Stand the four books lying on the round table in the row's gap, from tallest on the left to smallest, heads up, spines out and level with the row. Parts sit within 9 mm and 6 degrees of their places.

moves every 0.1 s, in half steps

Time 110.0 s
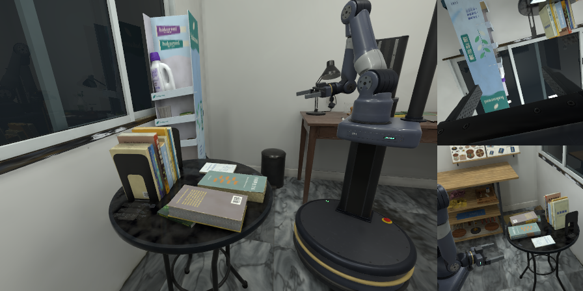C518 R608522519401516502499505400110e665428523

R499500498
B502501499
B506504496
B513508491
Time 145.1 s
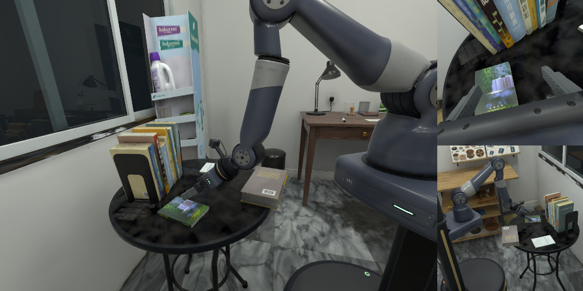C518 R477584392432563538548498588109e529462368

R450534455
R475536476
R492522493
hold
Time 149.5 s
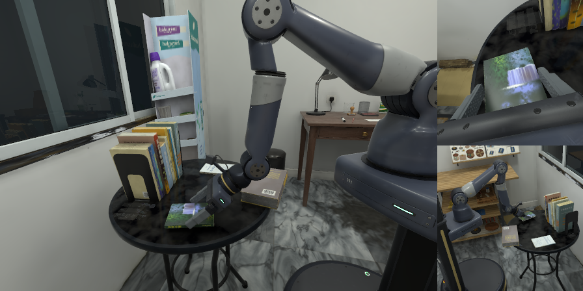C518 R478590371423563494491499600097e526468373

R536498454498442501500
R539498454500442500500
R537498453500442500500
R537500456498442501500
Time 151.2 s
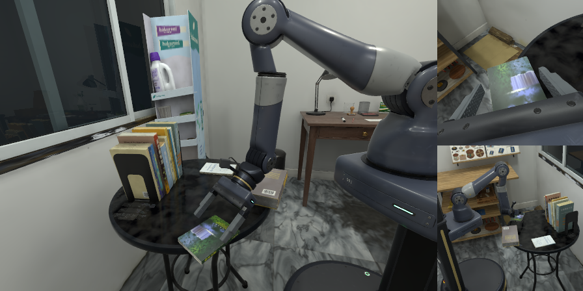C518 R491589354436559451436493576100e528469383

R525468487525538534460
R534474485531542532460
R539478482536542528462
R542484479539542526500
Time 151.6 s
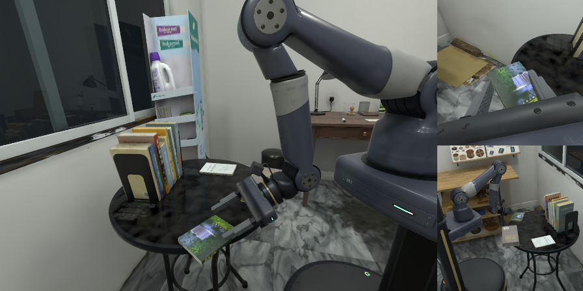C518 R497583351414549485465463586064e523473360

R536490478540540520500
R526494478541540515500
R516500478543544511500
R508508474543546508500
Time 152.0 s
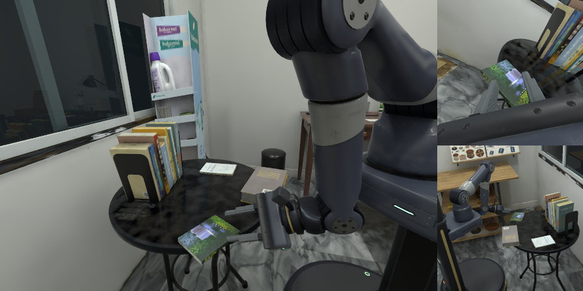C518 R503581348410536525495434575044e530480319

R501516467544548503500
R491526464544550495500
R483534463543552491500
R474538464541550485500
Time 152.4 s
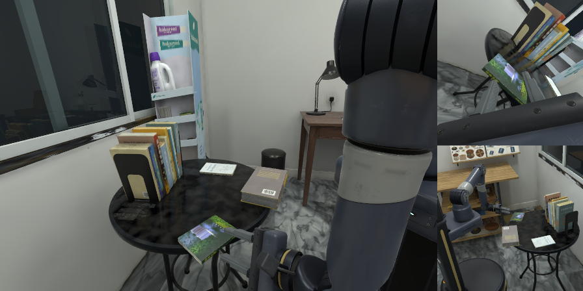C518 R500587340430519569517411542044e540489300

R473536470537550480500
R476532478535550477500
R483526487531548475500
R486520498527548473500
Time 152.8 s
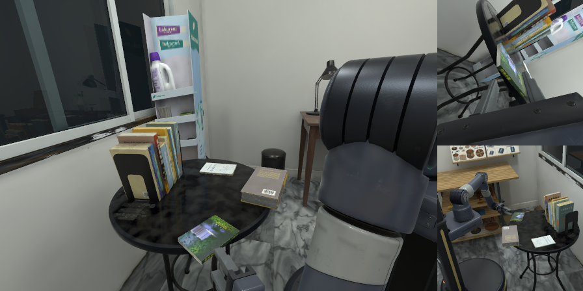C518 R495594335463506593511401511044e539507299

R490514507523542473500
R495508516516532478500
R498502514509520486500
hold
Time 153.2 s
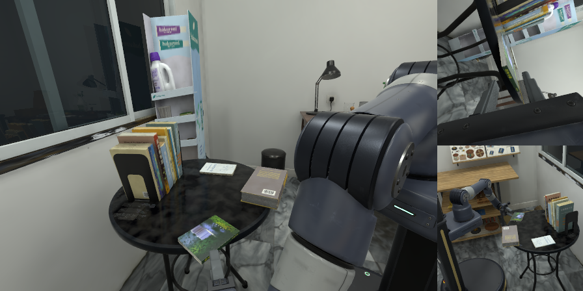C518 R494596337484500599498400500044e536521304

R500498503
hold
R501498502
R500498507
R499498518
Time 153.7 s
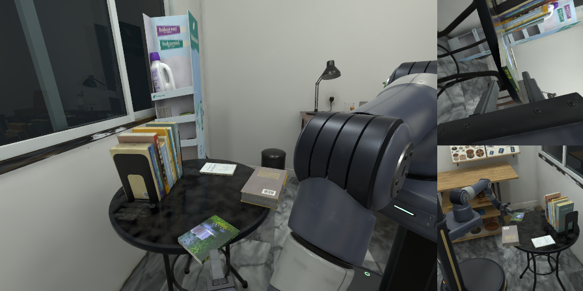C518 R494595338484500599498400499044e536521304

R496498532
R495498541500500500500
R495498541500500500483
R496498535
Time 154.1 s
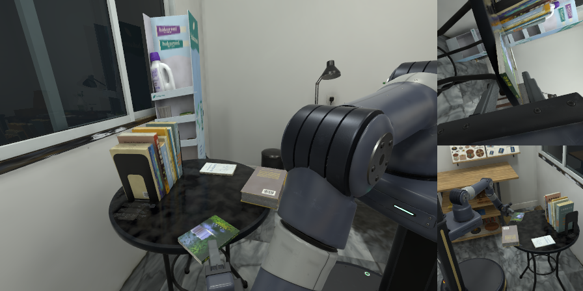C518 R493595345484500599498400499041e532519308

R499500526
R501500514
hold
hold
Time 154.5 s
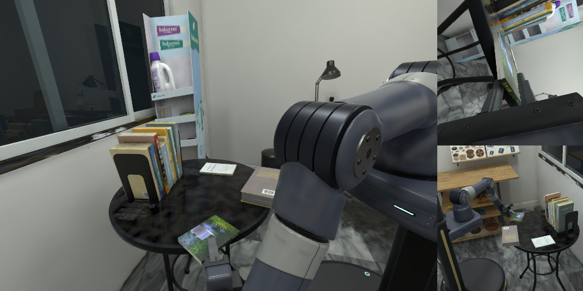C518 R492596349484500599498400499027e531518310

R501498502500500500473
hold
hold
hold
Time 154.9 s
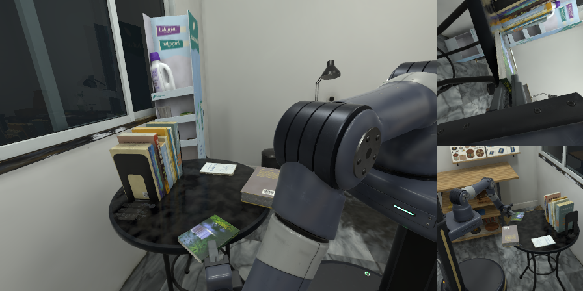C518 R492595349484500599498400499009e531518310

hold
hold
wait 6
R500486503500498503500
R499472506498496507500
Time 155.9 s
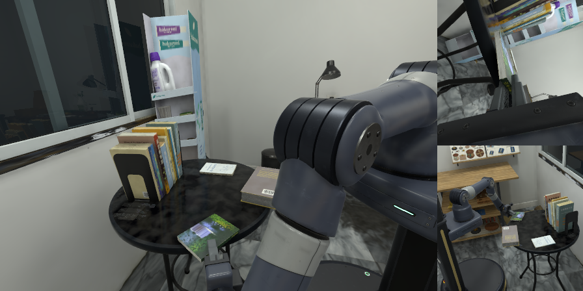C518 R492594349483500599499400500008e531517310

R497460517491488514500
R495454531485480523500
R495450551480476530500
R494452566477476529500
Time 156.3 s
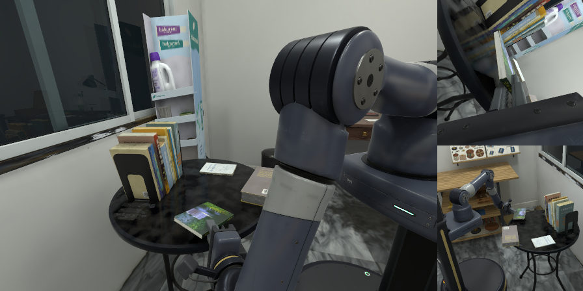C518 R491584357467508594516402514008e530500312

R493454579474476529500
R496458582474478526500
R494460586476480525500
R495462591475482523500
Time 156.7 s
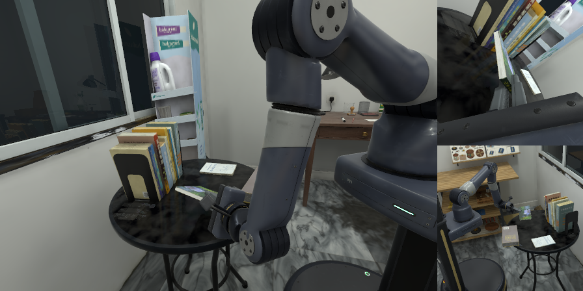C518 R489575375450518585529412536008e526482326

R496466592474482522500
R496468592474482519500
R496472592473482517500
R497476594470482517500
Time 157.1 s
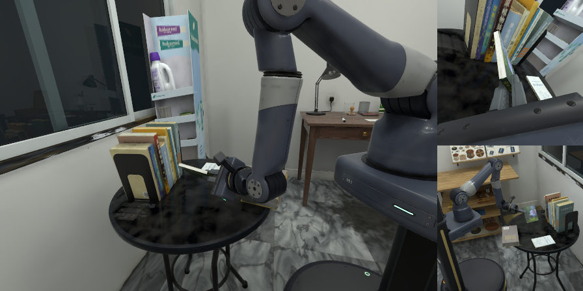C518 R488570395436527572534426558008e525470349

R497480594467484516500
R494484594468484514500
R494488594468484514500
R497490594468484511500
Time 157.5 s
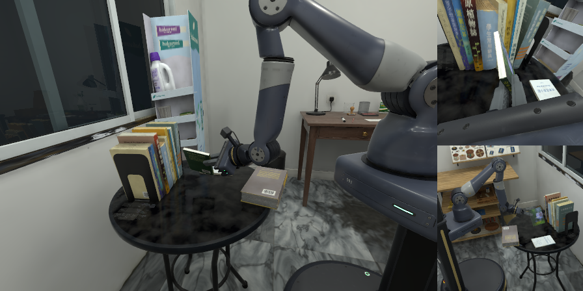C518 R487567415426537556533448579008e531461378

R497492594467484509500
R495496595466486508500
R496502597466486505500
R495504595468486504500
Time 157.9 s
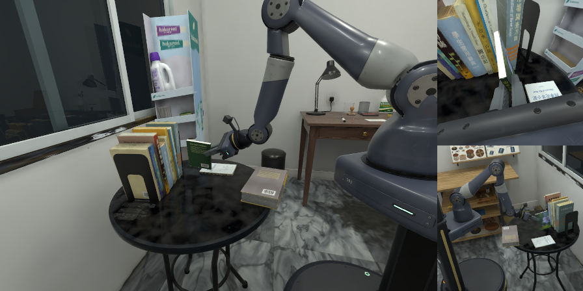C518 R486567435419546537526472592008e544457402

R494504594466486500500
R491504589463488500500
R487504581463488497500
R484504566464490494500
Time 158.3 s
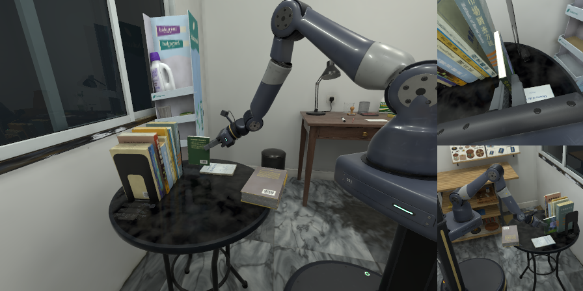C518 R484569454417554516518498598008e555459417

R484502542471492494500
R485500521481494494500
R492500506489498495500
hold
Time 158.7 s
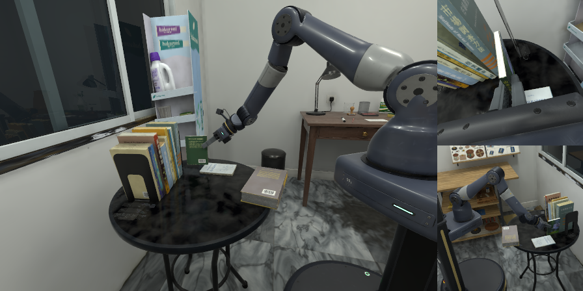C518 R481570459419559506515510598008e557462420

hold
hold
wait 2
R499498496
hold
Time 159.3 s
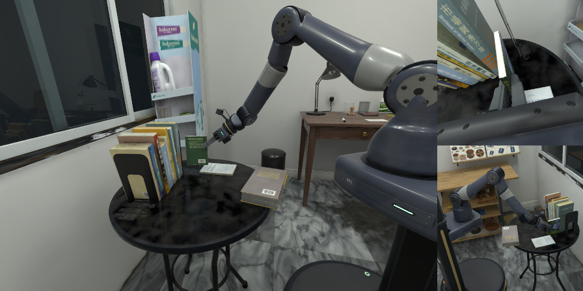C518 R481570459419559506515510598008e557462420

hold
hold
R484498502
R465498503
